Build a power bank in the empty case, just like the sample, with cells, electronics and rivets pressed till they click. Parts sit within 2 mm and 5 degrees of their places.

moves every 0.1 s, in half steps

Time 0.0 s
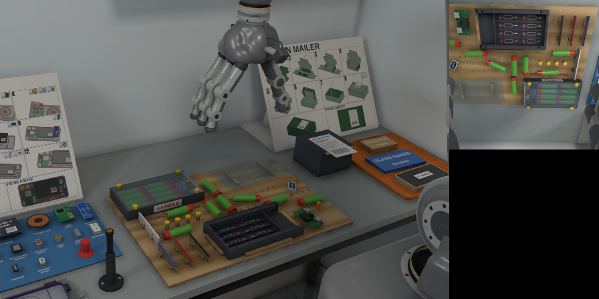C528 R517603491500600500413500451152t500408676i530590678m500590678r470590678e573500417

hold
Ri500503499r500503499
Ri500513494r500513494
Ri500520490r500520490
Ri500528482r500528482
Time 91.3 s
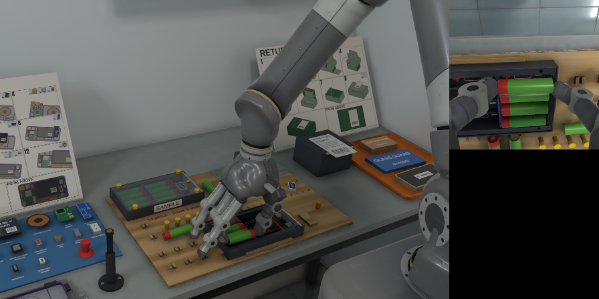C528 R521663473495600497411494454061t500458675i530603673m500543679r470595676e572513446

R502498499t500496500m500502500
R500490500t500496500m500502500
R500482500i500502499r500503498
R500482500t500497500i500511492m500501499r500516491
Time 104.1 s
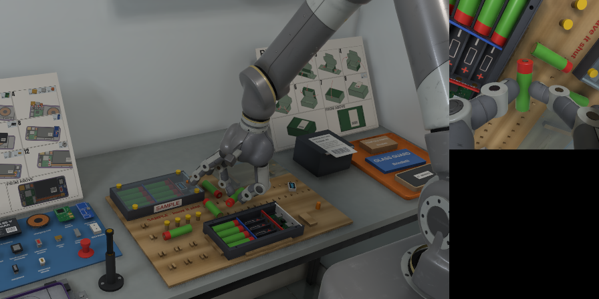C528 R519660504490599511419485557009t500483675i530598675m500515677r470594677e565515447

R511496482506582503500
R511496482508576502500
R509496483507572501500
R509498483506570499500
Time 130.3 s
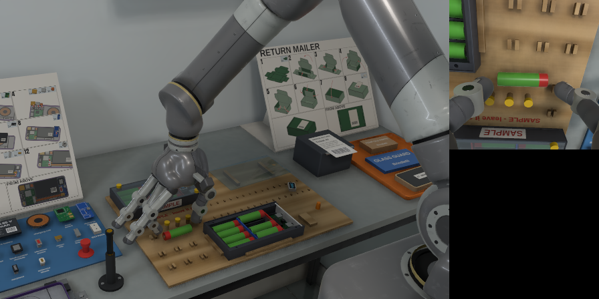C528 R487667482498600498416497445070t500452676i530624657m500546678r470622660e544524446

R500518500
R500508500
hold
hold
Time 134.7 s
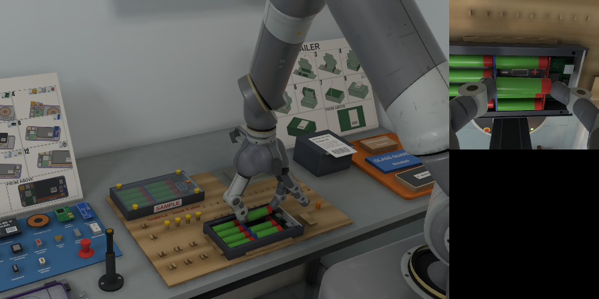C528 R530661491508600505585490551059t500458676i530599675m500540678r470603673e536517424

R500506500
R499510498502502499500
R499512498
R498510501501500497500
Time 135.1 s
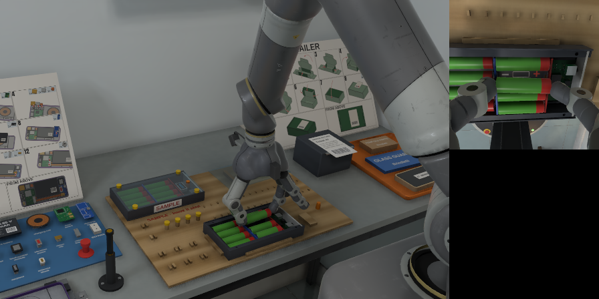C528 R530663491509599506586489551059t500458676i530599675m500540678r470603673e535518425

R497506499
R496502497498500501500
R502504499493500513500e520494523
R506508503488500523500
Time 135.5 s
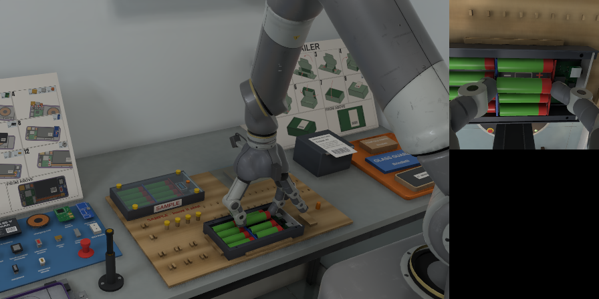C528 R530664491503600502586496551059t500458675i530599675m500541678r470603673e535519427

R505506504489500518500
hold
hold
hold
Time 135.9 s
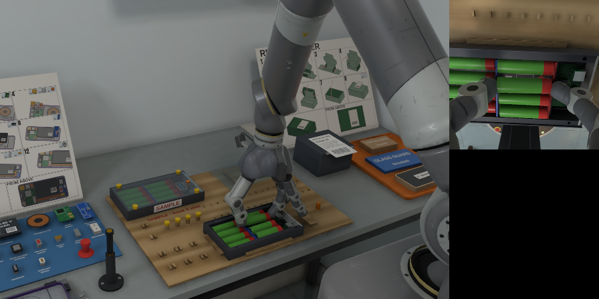C528 R530665491498600499586502551059t500458675i530599675m500541678r470603673e540518432

Rt500510499i500499500m500482497
Rt500505500m500492499r500502499
Rt500499500i500501500m500501500r500501500
Rt500498500i500501500m500502500
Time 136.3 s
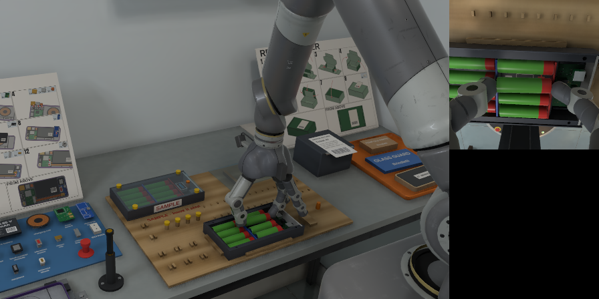C528 R530665491498600499586502551062t500457676i530600675m500542678r470603673e540518432

Rt500497500m500503500
Rt500497500r500499501
Ri500503498m500502500r500502499
Ri500513492r500512492
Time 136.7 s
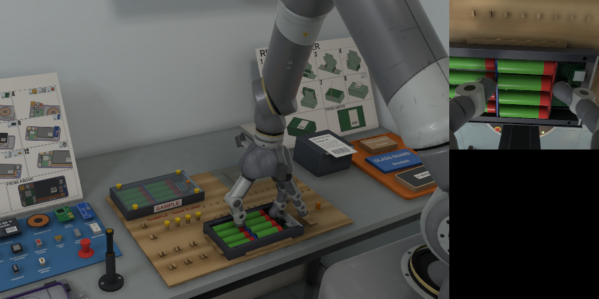C528 R530665491498600499586502551067t500454676i530601674m500544678r470604673e540518432

Ri500518488r500511493
R500498500t500499500i500518487r500515489
Ri500512491r500510492
R500492500i500509493
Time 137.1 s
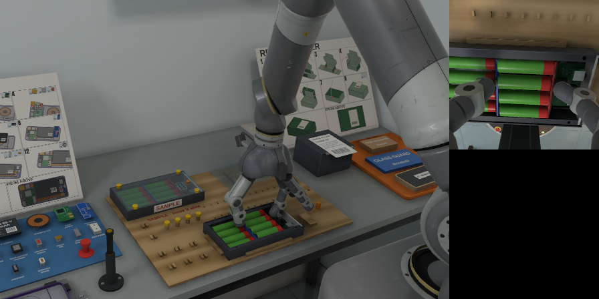C528 R530665491498600499586502551068t500454676i530619662m500545678r470618663e540518432

R500482500r500506495
R500480500
R500484500i500501499r500503497
R500490500r500502498
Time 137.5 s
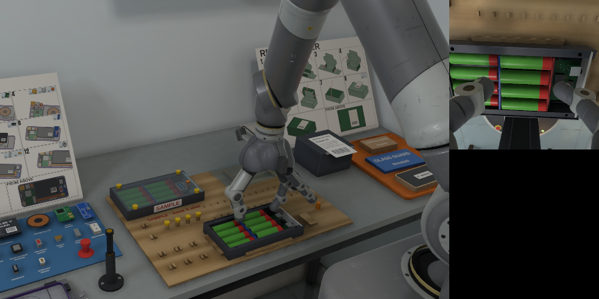C528 R530661491498600499586502551068t500453676i530623658m500545678r470623658e541516430

R500494500
R500496500i500502498
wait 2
R501500502t500502500m500498500
R499498503t500510500m500490500
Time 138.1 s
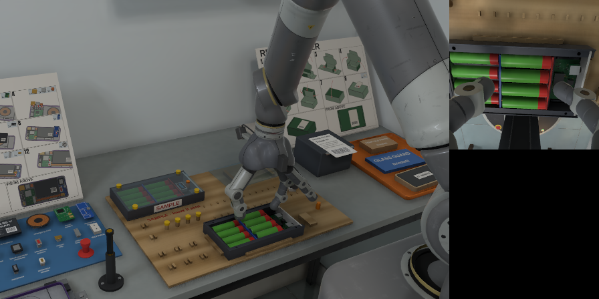C528 R530660491498600499586502551068t500454676i530622659m500545678r470625657e542515429

R498498505t500512500m500488500
R497500506t500512500m500488500
R498502508t500512500m500488500
R497502511t500512500m500488500
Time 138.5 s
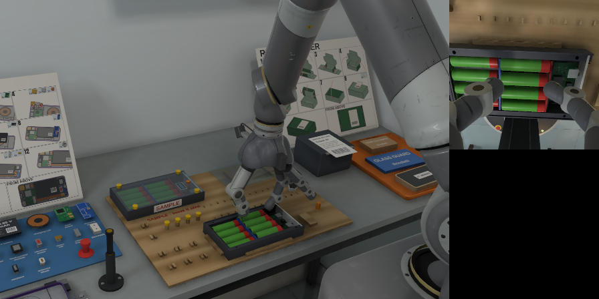C528 R529660493498600499586502551045t500464676i530622659m500533678r470625657e541516430

R496502514501498502500t500512500m500488500
R494504515m500493500
R495504512t500510497i500501499m500485495r500497502
R496506509t500503500i500502498m500497500r500500499
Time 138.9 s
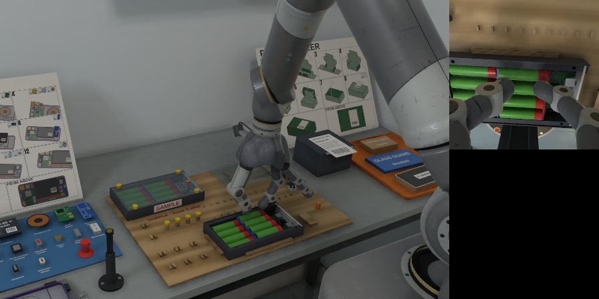C528 R528661496498600499585503552018t500478675i530622659m500519677r470624657e540517432

R497506506t500508497i500501499m500488495r500499501
R500506504t500521491i500499501m500471485r500496503
R501506502t500502500i500503497m500497500r500501500
R500504500t500512496i500501499m500484494r500496503
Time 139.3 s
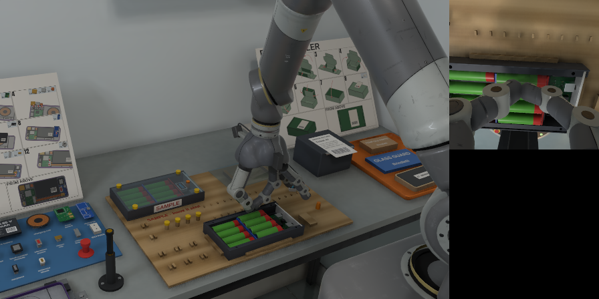C528 R528662497498600499585503552000t500487672i530621661m500505672r470622659e540519433

R500506500t500494503i500504496m500512506r500503497
R500510500i500505496r500502498
R500512500
R500512500
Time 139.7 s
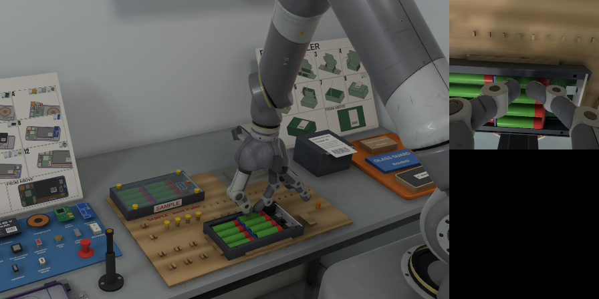C528 R528664497498600499585503552005t500484674i530622659m500512676r470624657e539519434

R499516498t500497502i500501499m500506502
R500518500t500496502m500506502
R502514499m500507502
Rm500507503
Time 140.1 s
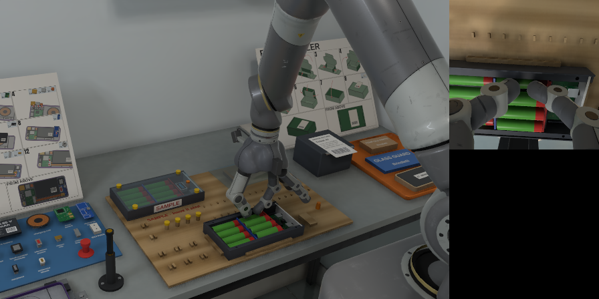C528 R528665497497600499585503552007t500483675i530625657m500514677r470625657e539520435

Rt500495503m500508503
Rm500508503
R502508499t500492503m500511503
R502494499m500511504
R503480496t500491502m500511503
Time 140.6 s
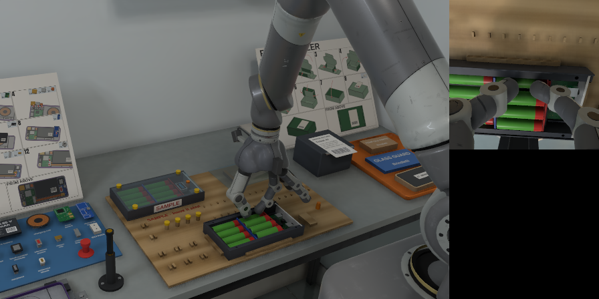C528 R528664497497600499585503552017t500479677i530625657m500520679r470625657e539520434

R508478486t500497501
R514486476t500502499m500497499
R515500478m500494498
R508510486
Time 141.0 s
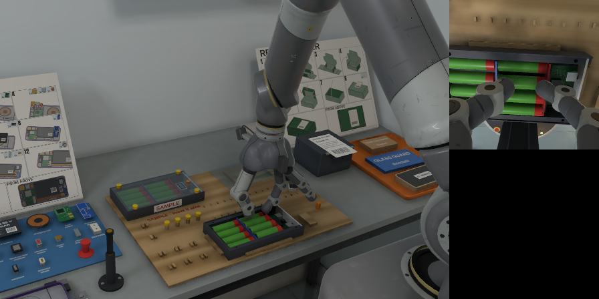C528 R530662493497600499585503552022t500477677i530625657m500522679r470625657e542516431

R503518494t500502499m500496499
R502522499
R500522500
R500520500
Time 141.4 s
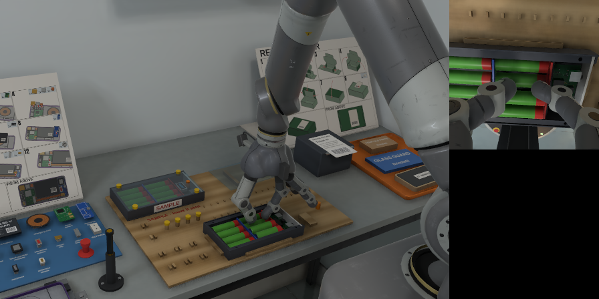C528 R531665492497600499585503552016t500479676i530625657m500518678r470625657e541518433

hold
hold
R499496498t500504499i500499501m500495499r500499501
R501480497t500509497i500495504m500488496r500494505
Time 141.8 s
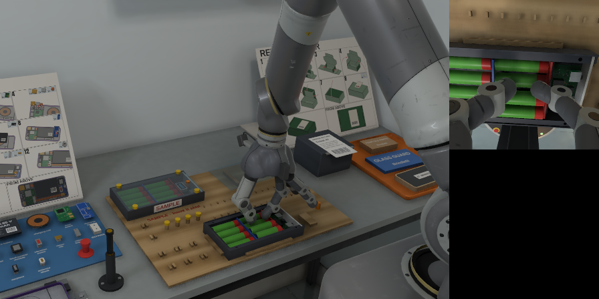C528 R531665492497600499585503552015t500479676i530625657m500518677r470625657e541517432

R508476486t500500501i500500499m500501500r500500501
R516484475t500498501i500501499m500505502r500501499
R513500479
R507510487
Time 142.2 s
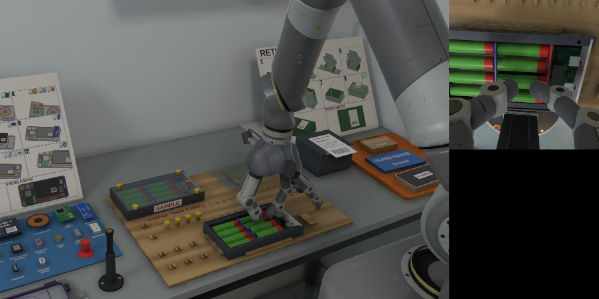C528 R533661488497600499586503552013t500481676i530625657m500517678r470624657e544514429

R503520494
R502524499t500499500
R500520500
R500518500t500499500
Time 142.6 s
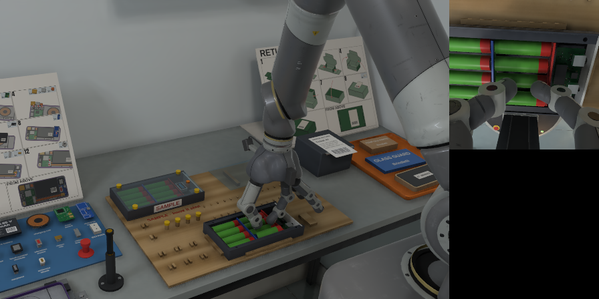C528 R534665487497600499585503552014t500479676i530625657m500518677r470624657e543515431

hold
R500512500m500502501
R499496498
R501480497t500503499i500499501m500496499r500499501
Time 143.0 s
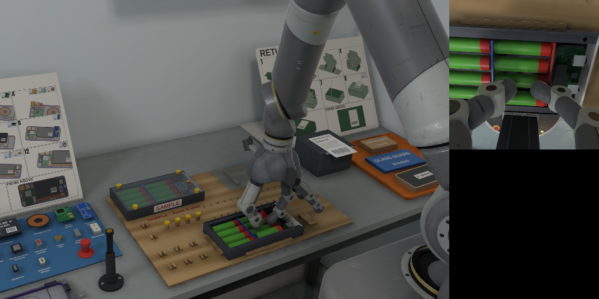C528 R534665487497600499585503552015t500479675i530625657m500518677r470624657e543515430

R508476486t500500501i500500499m500500501r500501500
R516484475i500500499
R513500479t500499501i500501499m500502501
R508510486
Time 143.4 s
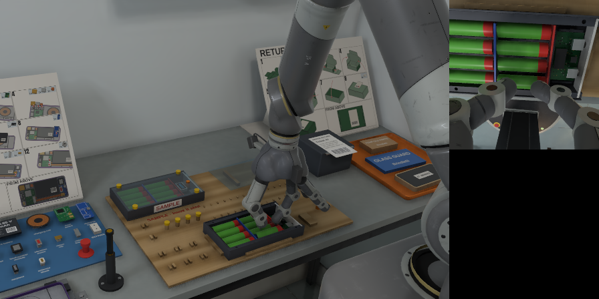C528 R536661483497600499585503552015t500479676i530624657m500518678r470624657e546512427

R503518494
R502522499
R500522500
R500520500m500501500
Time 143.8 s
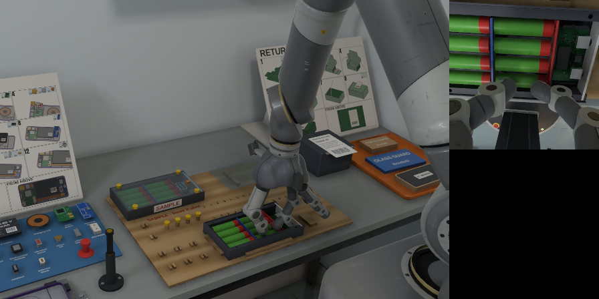C528 R536665483497600499585503552015t500479676i530625656m500518678r470624658e545513429

R500516500
Rm500501501
hold
Rt500504499i500498502m500496499r500500499
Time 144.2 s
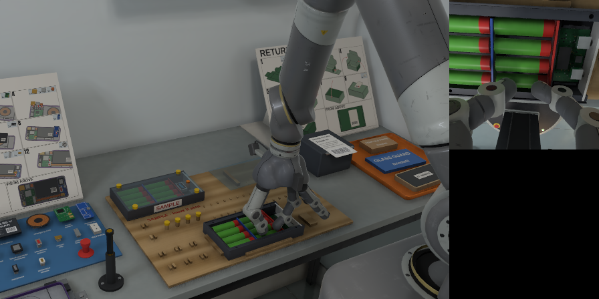C528 R536665483497600499585503552016t500479676i530625656m500518677r470623658e545513429

Rt500509497i500494506m500488496r500497503
Rt500514494i500493506m500480492r500493506
R503512501501500497500t500514495i500493506r500492506
R505496502t500496502i500504496m500510504r500505495
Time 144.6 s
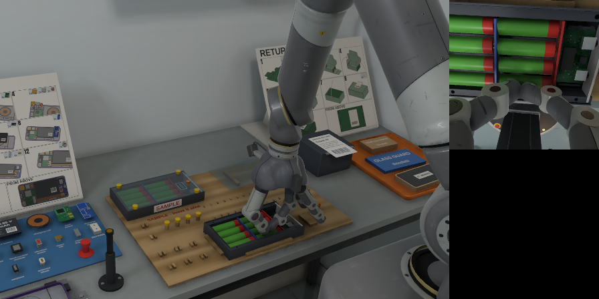C528 R536665482497600499585503552000t500486673i530618663m500505672r470615665e545514430

R505482502t500493504r500507494
R500482500t500493503r500509492
R500492500
Rt500499500m500502501
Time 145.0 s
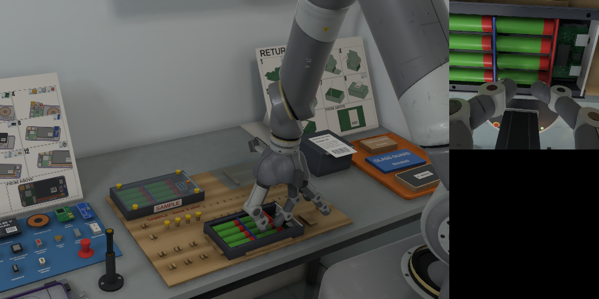C528 R536663483498600499585502552015t500479676i530624657m500518678r470624657e546512427

R500500500
Rt500494502m500506502
Rt500474507m500526506
Rt500452506m500551505
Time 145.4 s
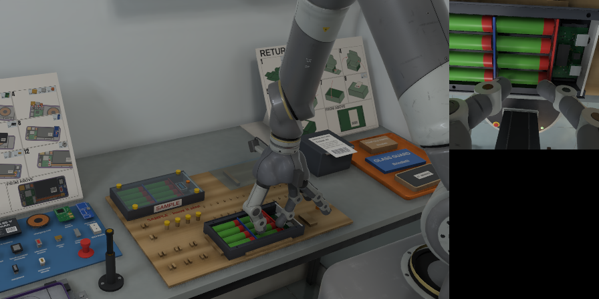C528 R536663482498600499585502552029t500473678i530625657m500525680r470625657e546512427

Rt500437499m500562499
Rt500450495m500549494
hold
Rt500484494m500522493
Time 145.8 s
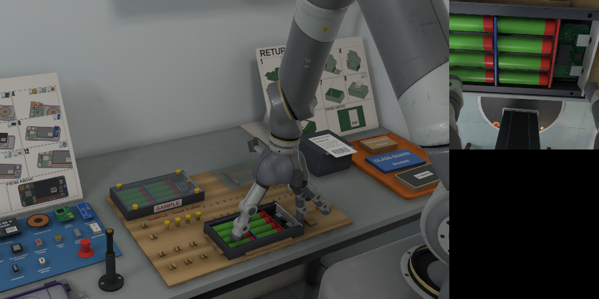C528 R536663482498600499585502552150t500413678i530625657m500587680r470625657e546512427

Rm500509497
Rt500497498m500500499
R502498503t500508499m500489500
R503492510500502500500t500511499m500487500
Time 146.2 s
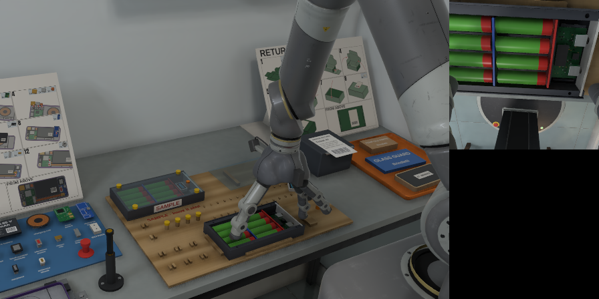C528 R537662483498600499586502552147t500413677i530625657m500584678r470625657e546512427

R506490519503506501500t500511500m500489500
R510490531504510500500t500509500m500489500
R516492546506514499500t500508500m500488500
R520492555507518501500t500507500m500488500
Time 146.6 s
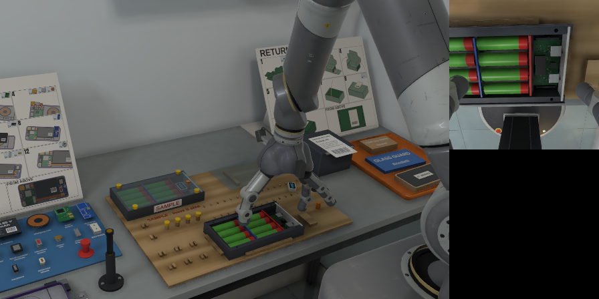C528 R539660491498600503590500544122t500425677i530625657m500570678r470625657e546513428

R523494561509518500500t500506499m500489500
R524494564508520498500t500506499m500488500
R523496565508520498500t500507500m500488500
R523498565510520497500t500508500m500488500
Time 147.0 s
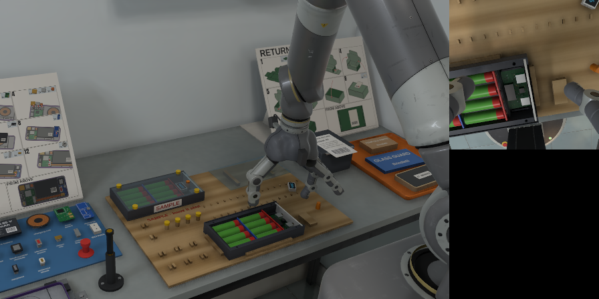C528 R544659504500600508595498531104t500431676i530625657m500558678r470625657e544516433

R524500564510520497500t500509500m500488499
R524500564510520497500t500509500m500488494
R523500565510518497500t500509500m500488489
R523500565510518497500t500510500m500487484
